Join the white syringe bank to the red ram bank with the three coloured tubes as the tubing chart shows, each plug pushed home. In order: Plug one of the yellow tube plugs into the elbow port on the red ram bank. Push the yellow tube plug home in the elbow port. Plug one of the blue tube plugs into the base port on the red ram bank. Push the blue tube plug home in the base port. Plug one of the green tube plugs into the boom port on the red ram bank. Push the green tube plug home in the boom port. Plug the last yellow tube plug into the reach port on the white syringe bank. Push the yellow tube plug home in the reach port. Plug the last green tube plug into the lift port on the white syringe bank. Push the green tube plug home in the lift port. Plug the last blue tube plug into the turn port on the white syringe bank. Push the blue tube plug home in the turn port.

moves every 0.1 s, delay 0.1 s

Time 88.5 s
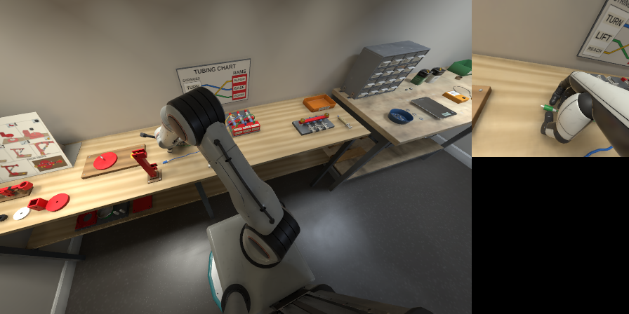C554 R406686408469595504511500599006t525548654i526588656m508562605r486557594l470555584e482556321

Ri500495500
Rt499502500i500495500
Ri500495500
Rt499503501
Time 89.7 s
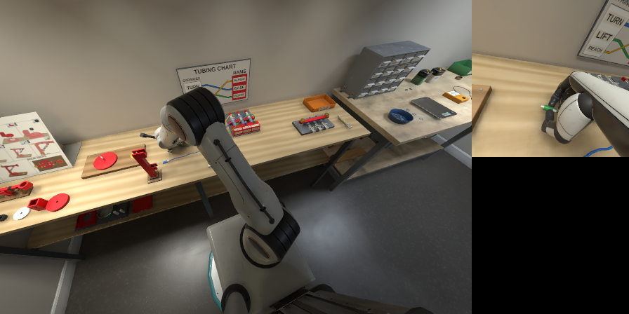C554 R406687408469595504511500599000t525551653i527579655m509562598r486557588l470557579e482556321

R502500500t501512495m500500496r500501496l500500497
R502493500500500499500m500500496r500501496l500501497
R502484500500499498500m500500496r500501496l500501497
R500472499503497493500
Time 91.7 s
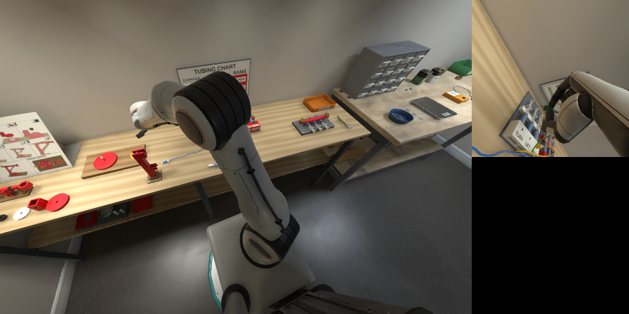C554 R438640417546579541455481587000t525552654i526579656m509564589r486561579l469559572e496540305

R537499508506493485500t501513495i502487494
R536501507506493485500t501511495i502489494
R536504507506493484500t502513494i503487493
R533512507506493484500t501509496i502491495
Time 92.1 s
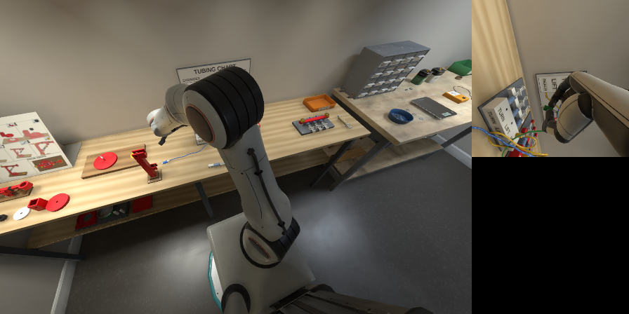C554 R452639421556564552443485581000t525552654i526579657m509564589r486561579l469559572e499539305

R528521507506493485500t501506498i501494497
R520529506506493485500t501507497i501492496
R513534504506493485500i501493496
R508535502506494485500t501508497i501492496
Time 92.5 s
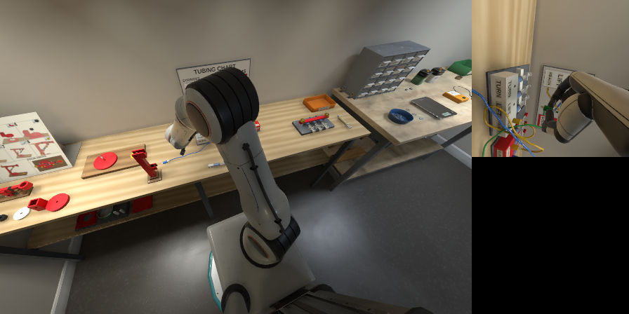C554 R463650425563543565430494572000t525551654i526579657m509564589r486561579l469559572e496543311

R505533501505494487500t501507497i501493496
R503526501503495491500t501508497i502492496
R503518501502498496500t500506498i501494497
R502508500501499499500
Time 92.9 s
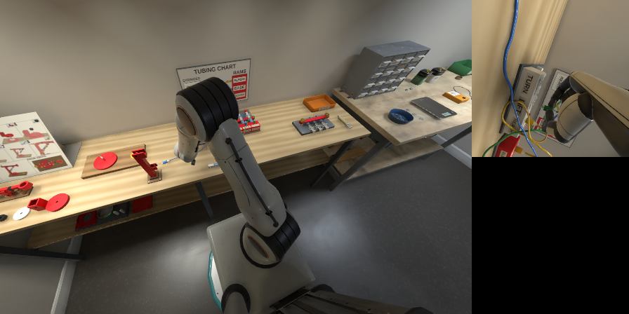C554 R465662426564530571426500567000t525551654i527579657m509564589r486561579l469559572e489551319

Rt501506498
hold
hold
hold
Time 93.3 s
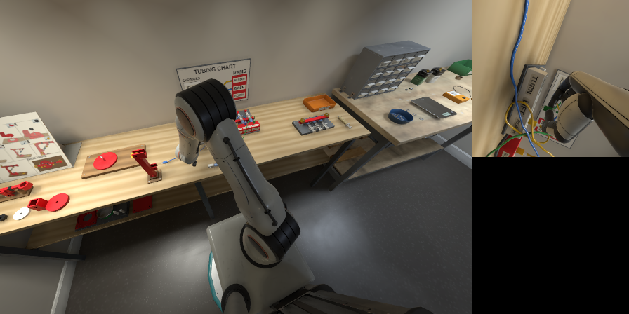C554 R465662426563530571425500566000t525551655i526579657m509564589r486561579l469559572e488551319

hold
R501503501
R501506503501500501500
R501507502
R501505500
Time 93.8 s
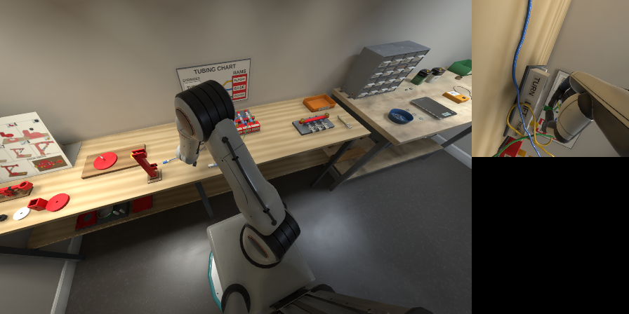C554 R465665427563530571425499566000t525551655i526579657m509564589r486561579l469559572e487553321

R501504499
R502504499
R502504499
R502503499
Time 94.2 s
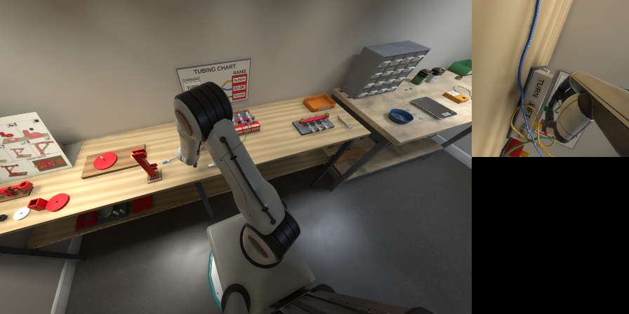C554 R465666427563530572425499566000t525551654i526579657m509564589r486561579l469559572e487554322

Rt501507497i501493496
Rt502508496i502492495
Rt502510496i502491495
Rt502511495i502489494
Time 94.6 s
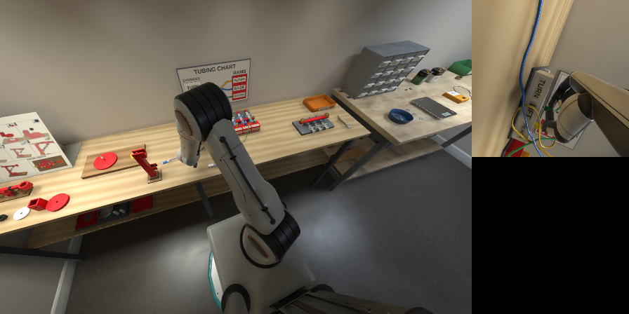C554 R465667427563530572425499566000t525551654i526579656m509564589r486561579l469559572e486554322

Rt502512494i502488493
R502501499t502514494i502487493
R502502499
R503504498
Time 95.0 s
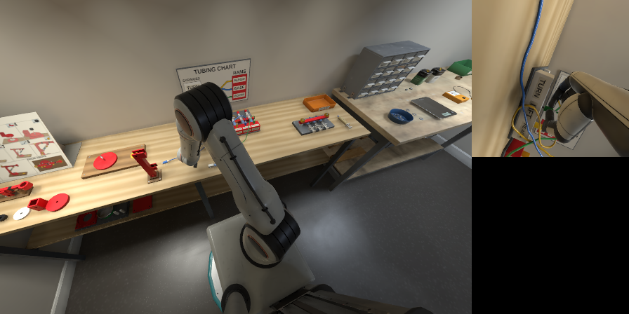C554 R465667427563530572425499566000t524552654i526579657m509564589r486561579l469559572e486554322

R504505497
R504505497
R504506498
R504506498
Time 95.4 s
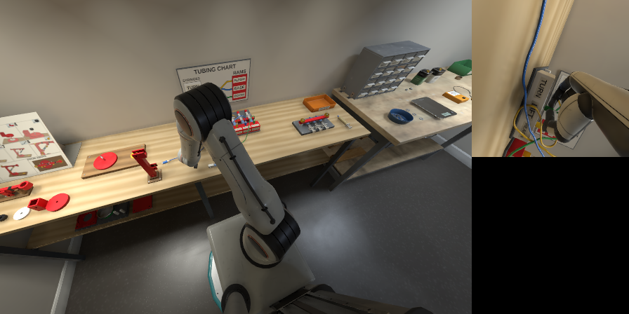C554 R465668427563530572425499566000t524553654i526579657m509564589r486561579l469559572e486554322

hold
hold
hold
R503502499t503511495i502488494
R502500499499501499500t501505498i501495498
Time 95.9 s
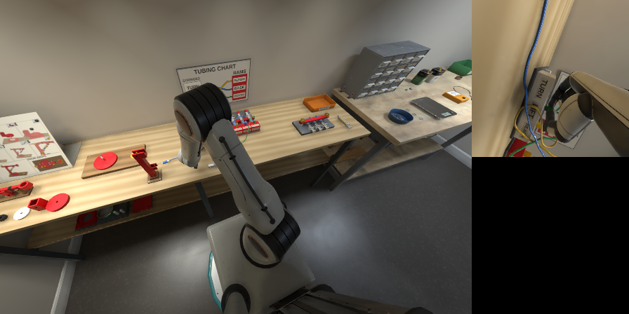C554 R465668427563530572425499566000t524553654i526579657m509564589r486561579l469559572e486554322

R502499499t500499500i500501500
R502497499
R504490502t500498500i500502500
R506483504t501502500i501497499m500498516r500496514l501496512
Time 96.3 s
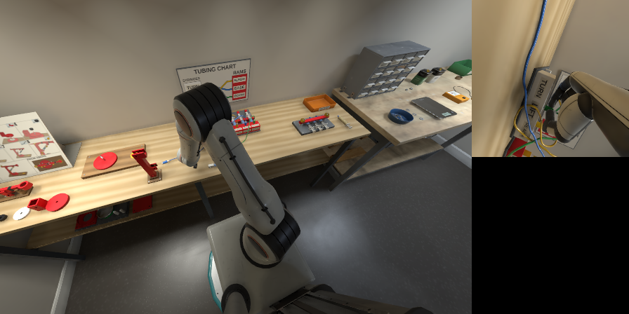C554 R465668426564530571426500567000t524552654i526581657m509564589r486561579l469559572e486554322

R505486503t501506498i501494497m500498513r500496512l501496510
Rt501509496i501491495m500499505r500499504l501499504
R501500500t501509496i501491495m500500496r500500496l501501496
R501501499t501504498i501495498r500500496
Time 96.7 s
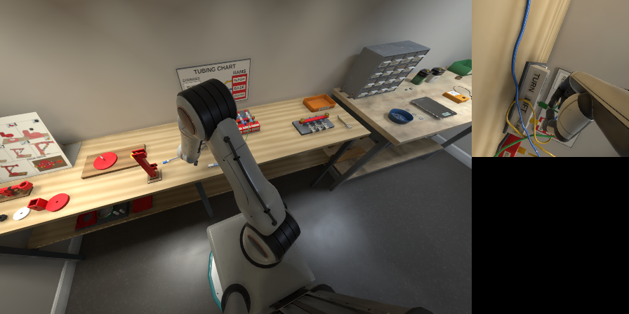C554 R466663428564530571426500567000t525555653i526578655m509562599r486558589l470556580e489552320

Ri501496499m500500496r500501496l501501497
Rt501505498i501495498m500500496r500501496l500501497
Rt501507498i501493497m500500496r500501496l500501497
Rt501508497i501492496m500500496r499501496l500501497
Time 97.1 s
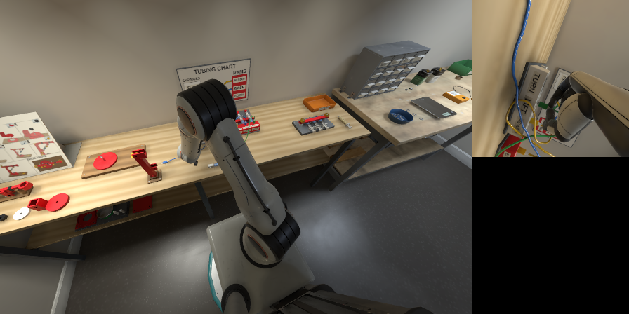C554 R466663428564530571426500567000t524555653i527577656m509562594r486558583l470558575e489552321

Rt502511496i502490495m500501497
R502503498t502512495i502488494m500501497r499502498l500501498
R502505496m500502498l500501499
R503508496r500502499
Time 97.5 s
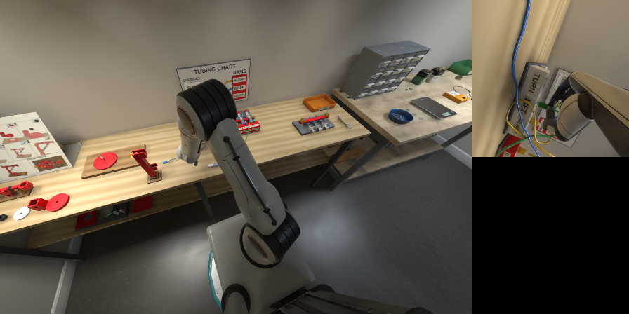C554 R466663428564530571426500567000t524556654i526577656m509563590r486559580l469559573e488552321

R504510497500500500500
R505512498
R505513498
R505512497
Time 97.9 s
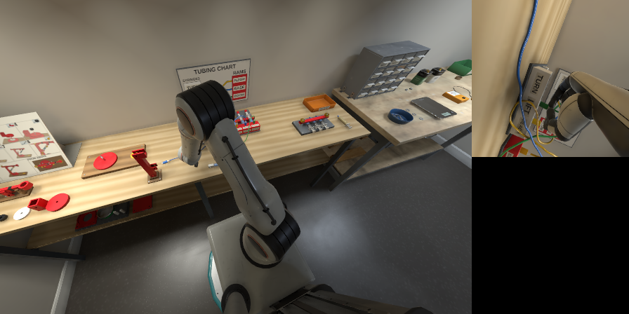C554 R466665427563529572425499566000t523557654i526577656m509564589r486561580l469559572e488553322

R504510496
R503505498t504506497i502492496m500500503r500499502l501499502
R501500500t503497499i500501498m500499506r500499505l501498505
R501499501t502490502i499508500m500496512r500495510l502496508
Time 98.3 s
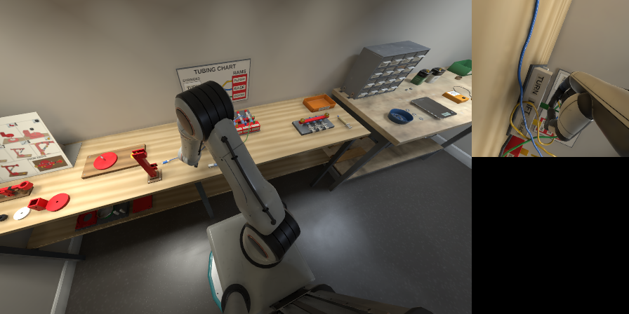C554 R466665427563529572425499566000t522557653i526578656m509564590r486561580l469559573e487553322

Rt502490502i499509501m500498512r500497511l501497509
Rt501492501i499508501
Rt500497500i499503500m500502505r500500503l500500504
R500497498m500501503r500500502
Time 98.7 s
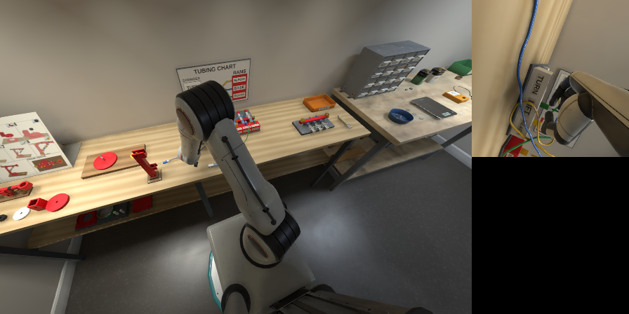C554 R466665427564529571426500567006t525547655i525587657m509561603r486557592l470555583e488553321

R496490493501499501500t500496500i500503500
R492481488501497502500i500503500
R487474484499496505500t500497500
R485473481497497509500
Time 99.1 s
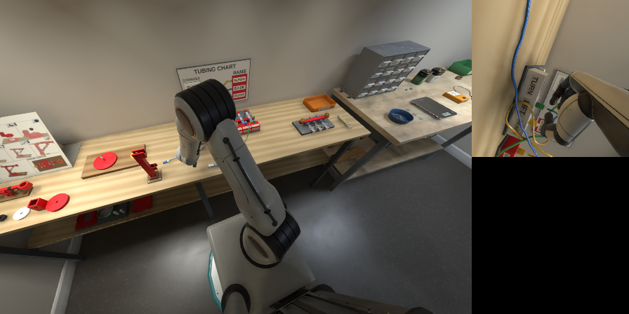C554 R464661425562530573424498565012t525543654i525590657m509562606r486557594l470555585e489550318

R484475482494498513500
R485481484491499515500
R484485484489499516500
R483488483489498516500
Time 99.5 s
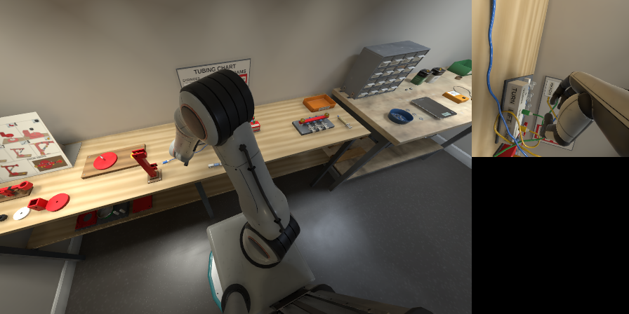C554 R455652416551549571423489563013t525542655i525591657m509562606r486557594l470555585e499539305

R482490483489498515500
R481493483488497515500
R480497483487497515500
R480499483486497514500
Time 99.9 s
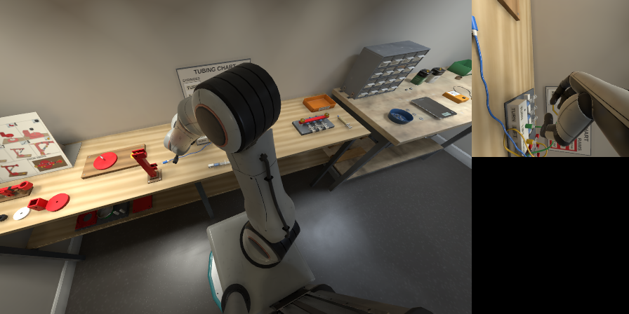C554 R445649408535570562424483562013t525542655i525591657m509562606r486557594l470555585e506535299

R480501483486497514500
R480502483486497514500
R479502483485497513500
R479502484485497512500
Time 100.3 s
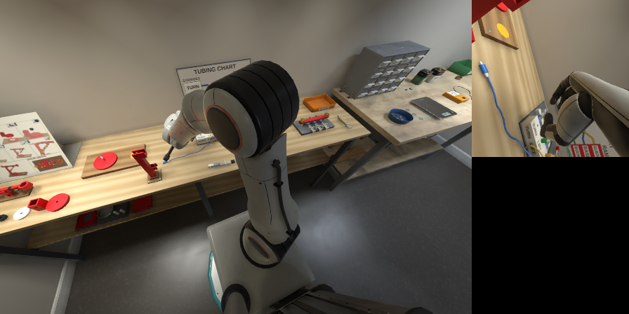C554 R436651401520585549425481563013t525542655i525591657m509562606r486557594l470555585e509534297

R479503484485497512500
R479505484484497512500
R480506484484497512500
R481508485484498511500
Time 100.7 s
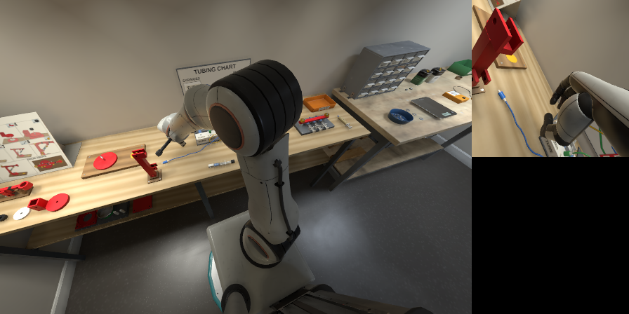C554 R424654391500597526425483564013t525542655i525591657m509562606r486557594l470555585e509534298

R482511487483498510500
R484515489483499509500
R488520491482500508500
R491522494483500508500
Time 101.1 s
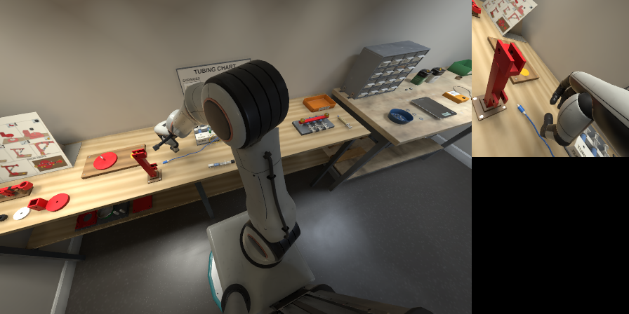C554 R416661384486599502426489566013t525542655i525591657m509562606r486557594l470555585e505537305

R496527497484501507500
R498529499486501505500
R500526500491501502500
R501521500495501500500
